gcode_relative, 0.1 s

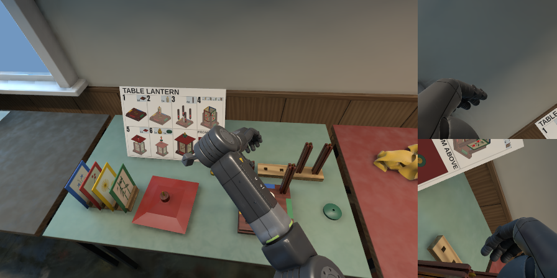R 479 -467 220, -10 -52 -85, 98 -20 1, 37, tips 15 22 124, 21 74 125, 4 75 125, -12 80 122, -28 82 109. L 550 64 585, 47 -17 -87, -81 30 -50, 96, tips 15 12 123, 21 -106 124, 4 -106 125, -13 -107 122, -28 -104 102. Base. Camera 101 -330 750, 66 -4 -75, -13 -99 -6

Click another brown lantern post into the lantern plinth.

T1 G91 G1 X2.4 Y-22.8 Z7.4 A-0.1 B-0.1 C-0.2 S37.4
T1 M100 (ring) 0.0 -1.4 0.0
T1 M100 (little) 0.0 -1.0 0.0
T2 G91 G1 X-0.3 Y-0.7 Z0.2
